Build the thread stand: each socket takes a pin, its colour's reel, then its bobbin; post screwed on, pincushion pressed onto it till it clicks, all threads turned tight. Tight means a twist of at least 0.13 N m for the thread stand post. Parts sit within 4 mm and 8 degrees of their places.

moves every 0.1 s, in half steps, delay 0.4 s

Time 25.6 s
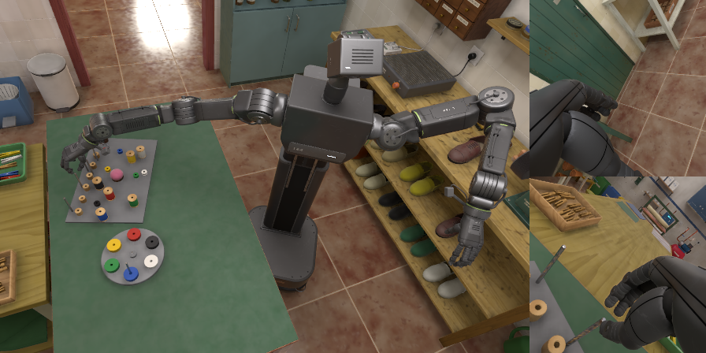C552 R358757441483598489415480451013t513527604i520553605m506552605r492534555l482533550e454716486 L658703356500600500518500598080t513510603i518411604m503410605r489410602l476412586e692647447

hold
R504498499
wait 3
R498510500
R494524499
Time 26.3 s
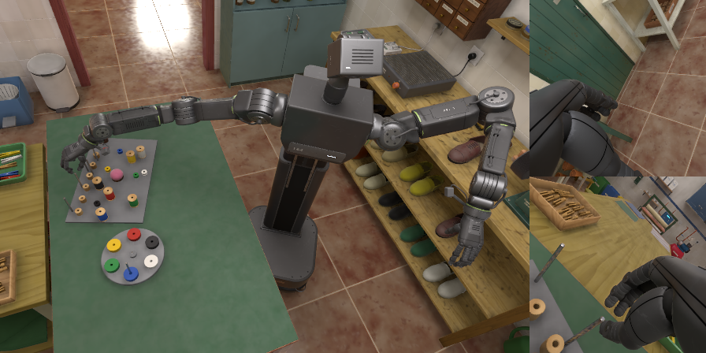C552 R358757441483598490415480451013t513527604i520553605m506552605r492534555l482533550e454716485 L658703356500600500518500598080t513510603i518411604m503410605r489410602l476412586e692647447

R494532499
R498530500502500500500
R500520502
hold
hold
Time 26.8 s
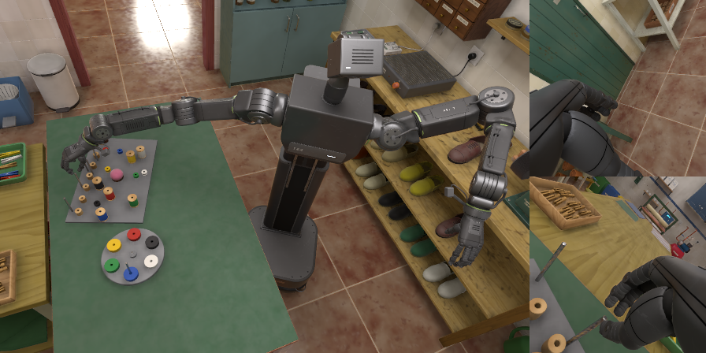C552 R358758441483598490415480451013t513527604i520553605m506552605r492534555l482533550e454716485 L658703356500600500518500598080t513510603i518411604m503410605r489410602l476412586e692647447

hold
R502498500t500502500i500497500m500497500
Rt500504500i500495500m500495500
Rt500504500i500495500m500494500
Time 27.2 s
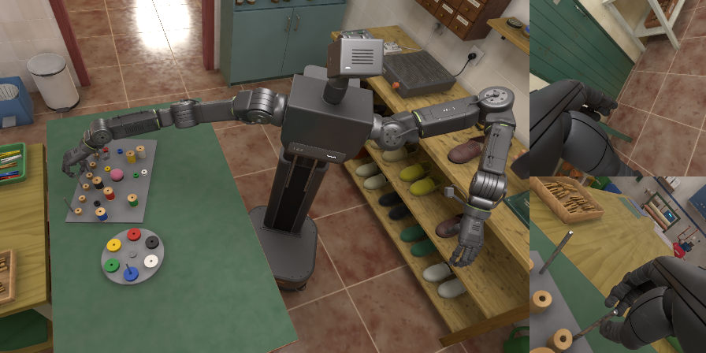C552 R357763441483598491415481451013t513527604i520553605m506552605r492534555l482533550e453717482 L658703356500600500518500598080t513510603i518411604m503410605r489410602l476412586e692647447

Rt500504500i500494500m500494500
Rt500504500i500494500m500494500
Rt500504500i500495499
Rt500501500i499498499m500498499
Rr500500499l500500499
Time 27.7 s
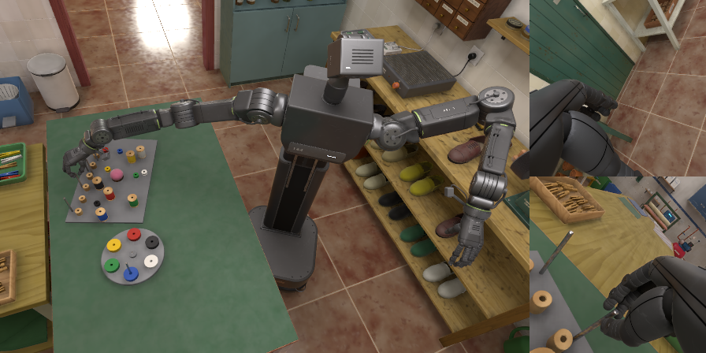C552 R358763440483598491415480451005t513530604i520548606m506547606r492534555l482533550e453717482 L658703356500600500518500598080t513510603i518411604m503410605r489410602l476412586e692647447

hold
hold
R502476502498498500500
R502452502498496500500
